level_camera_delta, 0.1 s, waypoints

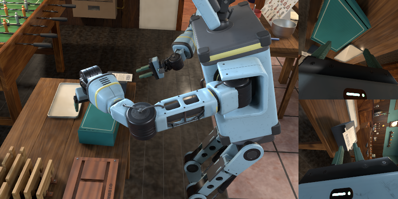R -11 897 1478, -91 41 2, -40 -91 2, 30. L -222 835 1093, -15 93 34, -91 1 -42, 100. Base. Camera 1002, 3 59 81, 100 -4 0

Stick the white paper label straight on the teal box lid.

R482517502500499514500 L500500500501500500462 B501500500
